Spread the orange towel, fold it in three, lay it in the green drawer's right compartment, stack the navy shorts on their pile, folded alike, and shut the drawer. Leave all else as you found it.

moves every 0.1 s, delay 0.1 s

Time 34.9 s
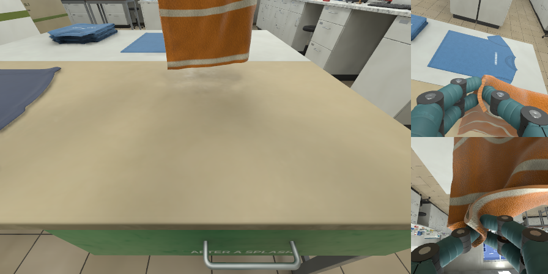C543 R522429382500557582400500500000t500493645i512508645m488510647e567424280 L473429381500556583598486510000t500510647i512495648m488492648e428419277 E500543

R501506525507500500500 L500506526507500501500
R501508525507500500500 L500508525506500501500
R500509525507500500500 L499510525506501501500
R500510523507500500500 L499510523507501501500
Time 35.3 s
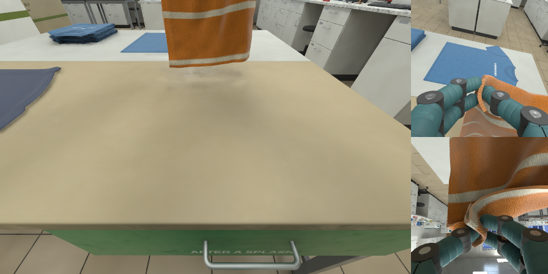C543 R522432393499549587400500499000t500493645i512508645m488510647e562429283 L472432393499549587599487508000t500510647i512495648m488492648e433424280 E500543

R500511520506500500500 L499510520506500501500
R500508517504500500500 L500507516504500500500
R501506512503501500500 L500506512503501500500
R501504508503501500500 L500504508503500500500
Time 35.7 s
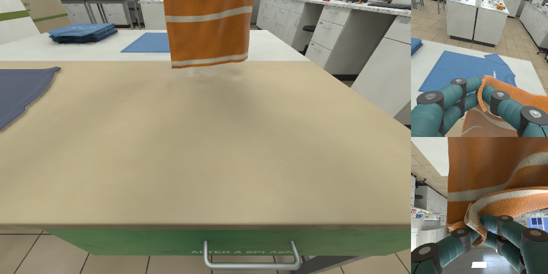C543 R522436402499542591400500499000t500493645i512508645m488510647e556434285 L472436401499542591599487507000t500510647i512495648m488492648e438430283 E500543

R500502504 L500502504
hold
hold
hold
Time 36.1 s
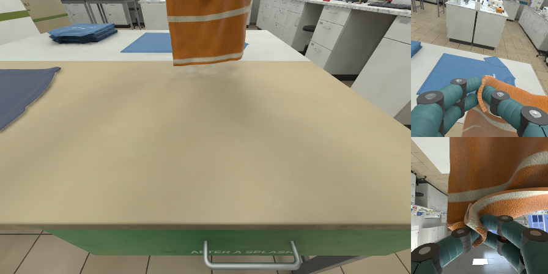C543 R523437403500540591400500500000t500493645i512508645m488509647e554435286 L472437403499540591599487507000t500510647i512495648m488492648e440431284 E500543

R500502498499500500500 L499502498499501501500
R500504495498500500500 L500505495498501501500
R500507491497500500500 L500508491497500500500
R500510488496500500500 L500510488496500500500
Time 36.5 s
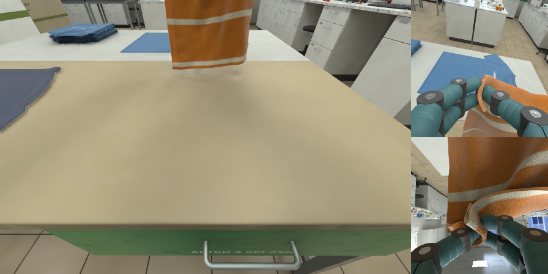C543 R523438402500542591400500500000t500493645i512508645m488510647e556435286 L472438401500542591599488506000t500510647i512495648m488492648e438431284 E500543

R500514486495500500500 L500513485494500500500
R500516483494500500500 L500516483493500500500
R500517481493500500500e518497498 L500518482493500500500
R500517481492500501500e516496498 L500518481492501501500
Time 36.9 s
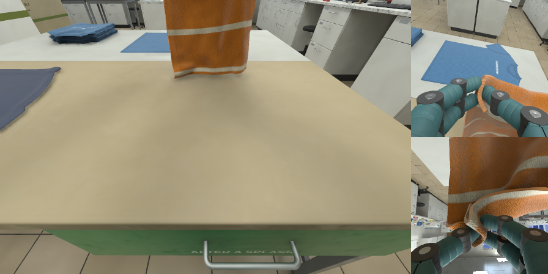C543 R523445395500550587400500500000t500493645i512508645m488510647e564435286 L472445394499550587599488507000t500510647i512495648m488492648e432430283 E500543

R500517481492500501500 L500518480492501501500e487495496
R500518481492500500500 L500518481492500500500
R500516481493500500500 L500516480493500500500
R500519481493500500500 L500519480492501501500
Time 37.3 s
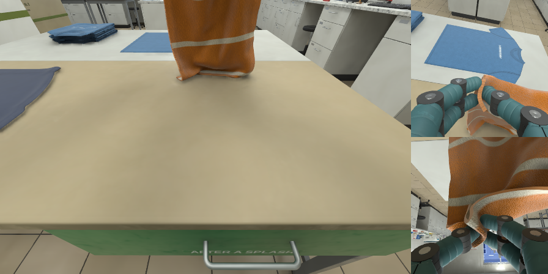C543 R523452386500559581400500500000t500493645i512508645m488509647e570434285 L472452386499559581599490508000t500510647i512495648m488492648e426428281 E500543

R500519481492500500500 L500519481492501501500
R500518481492500500500 L500518482492500500500
R500518481493500500500 L500519481492500500500
R500518481493500500500 L500519480493501500500
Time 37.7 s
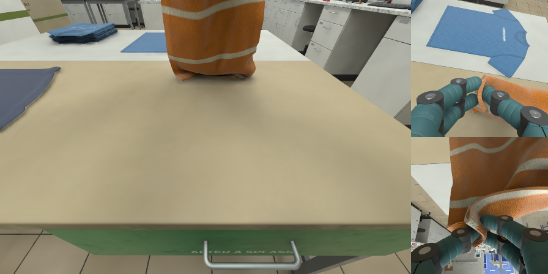C543 R523461378500568574400500500000t500493645i512508645m488509646e575436284 L472461377500568573599492508000t500510647i512495648m488492648e421428280 E500543

R500518481492500500500 L500518481493500500500
R500519481492500500500 L500518481492500501500
R500519481493500500500 L501519481493501501500
R500518481493500500500 L500519481493500500500
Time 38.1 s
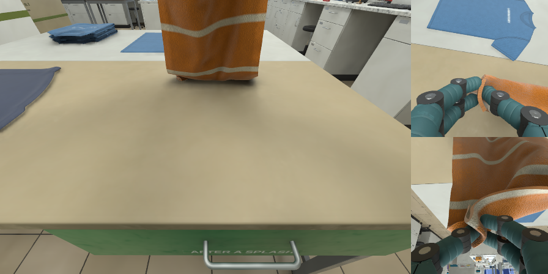C543 R523469369500575566400500499000t500493645i512509645m488509646e579437284 L472469369499576566599493508000t500510647i512495648m488492648e417429279 E500543

R499519481493500500500 L499519481493500500500
R499519481493500500500 L500519481493500500500
R500519481493500500500 L500519480493500500500
R501518481493500500500e506501498 L500518481493500500500
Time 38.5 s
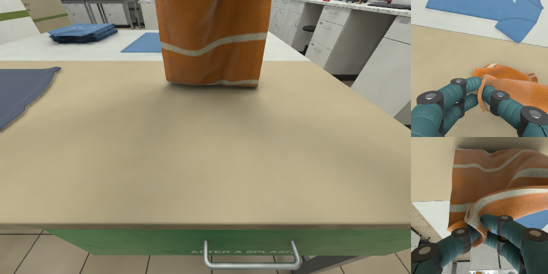C543 R523479359500582557400500499000t500493645i512509646m488509646e583440283 L472479359499582557599494509000t500510647i512495648m488492649e413430279 E500543

R501519481493500500500 L501519481493501500500
R500518481493500500500 L501519481493501500500
R500520481493501500500 L500520481492500500500
R500519481493500500500 L500519481492500500500
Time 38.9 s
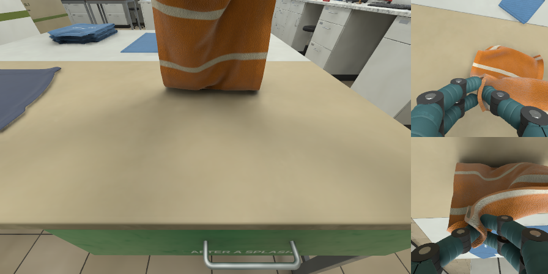C543 R523486352500587549400500499000t500493645i512509646m488509646e585441283 L472486351500587549599495509000t500510647i512495648m488492649e412432278 E500543

R500520481493500500500 L500519481493500500500
R500519481493500500500 L500520480493500500500
R499519481493500500500 L500520480493500500500
R500519481493500500500 L500519481493501500500e497502500
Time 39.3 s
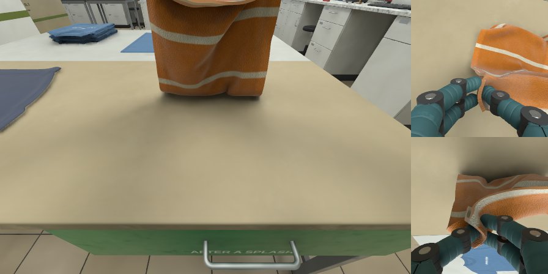C543 R523495343500592540400500499000t500493645i512509646m488509646e587444283 L472495343500592539599496509000t500510647i512495648m488492649e410434278 E500543

R500519481493500500500 L500519481493501500500
R500519482493500500500 L500518482494500500500
R500516485494501500500e502503499 L500515485494500500500
R500513487495500500500 L500513487495500501500
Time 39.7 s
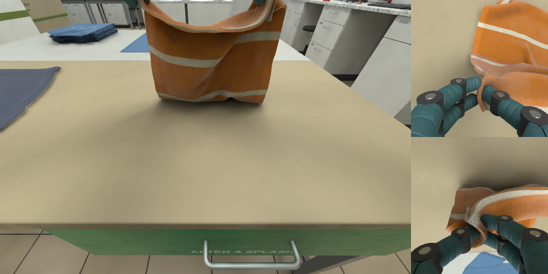C543 R523503335500595530400500499000t500493645i512509646m488509646e589447283 L472503334500595530600497509000t500510647i512495648m488492649e408436279 E500543

R500509491496500500500 L500510491497500500500
R500507494 L500508494497500500500
R500503497499500500500 L500503497
hold
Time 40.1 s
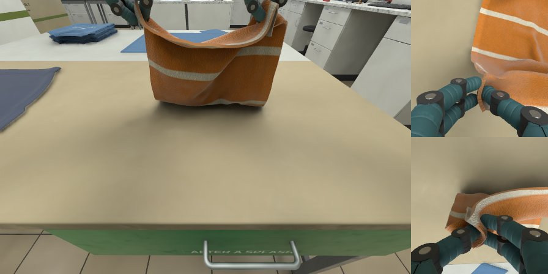C543 R523507331500597526400500499000t500493645i512509646m488509646e590449283 L472507331500597525600498509000t500510647i512495648m488492649e408438279 E500543

hold
R500500500
hold
R500501499 L500501499
R500503497499500500500 L500503496
R500505493 L499506493499500500500
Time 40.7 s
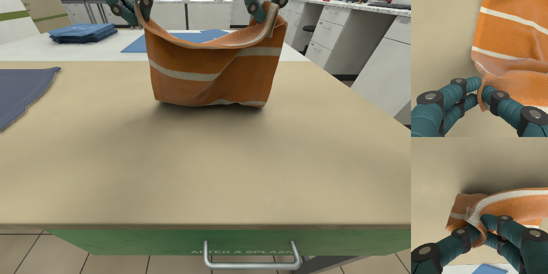C543 R523507331500597526400500499000t500493645i512509646m488509646e590449283 L472507330500597525600498509000t500510647i512495648m488492649e408438279 E500543

R500508490498500500500 L499509490498500500500
R500511487497500500500 L499511486497501500500
R500514483497500500500 L499514483497501500500
R501517481497501500500 L499516481497500500500
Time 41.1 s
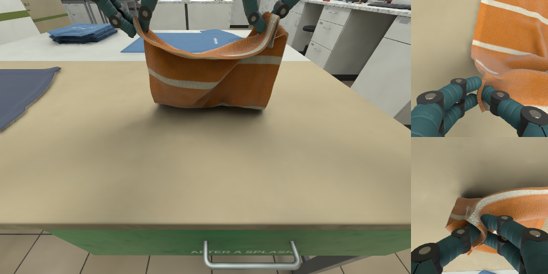C543 R523511327500597523400500499000t500493645i512509646m488509646e591451283 L472511326500597523600498509000t500510647i512495648m488492649e406439279 E500543

R501518480496500500500 L499518480496500500500
R500518480496500500500 L499518480496500500500
R500518480496500500500 L499518480496501500500
R500518480496500500500 L499518479496501500500
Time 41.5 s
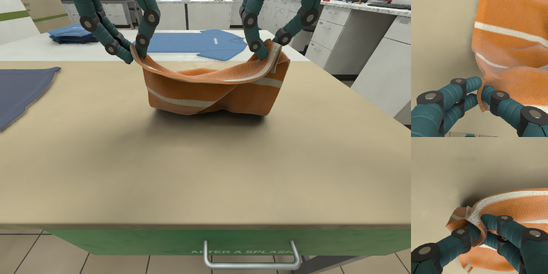C543 R523518318500598518400500499000t500493645i512509646m488509646e593454282 L472518317500598518600499509000t500510647i512495648m488492649e404442279 E500543

R500518480496500500500 L499518480496500500500
R500518480496500500500e503506500 L499518480496500500500
R500519480496500500500 L499519480496500500500
R500519480496500500500 L499519480496501500500e499506501
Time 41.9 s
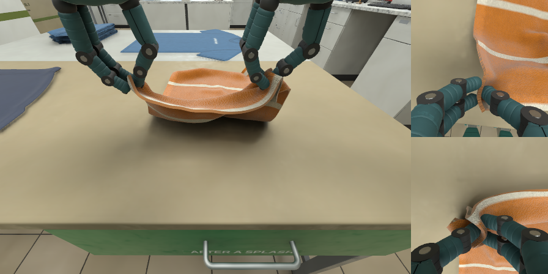C543 R523527308500599512400500499000t500493645i512509646m488509646e594458282 L471527307500599511600499508000t500510647i512495648m488492649e403446279 E500543

R500519480496500500500 L500518480496501500500
R500519480496500500500 L500518479496501500500
R500520480497500500500 L499519479497500500500
R500519480497500500500i500482491 L499518480497500500500
